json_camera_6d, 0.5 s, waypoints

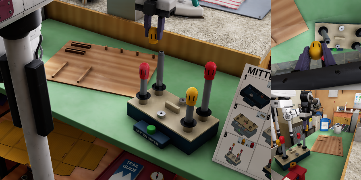R 56 -172 1152, -3 83 56, 86 30 -41, 30. Base. Camera 768, 2 -83 -56
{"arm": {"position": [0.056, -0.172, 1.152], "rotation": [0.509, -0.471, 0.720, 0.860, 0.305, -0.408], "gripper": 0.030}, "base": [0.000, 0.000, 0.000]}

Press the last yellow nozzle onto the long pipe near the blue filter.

{"arm": {"position": [0.081, -0.157, 1.134], "rotation": [0.510, -0.471, 0.720, 0.860, 0.302, -0.411], "gripper": 0.000}, "base": [0.000, 0.000, 0.000]}
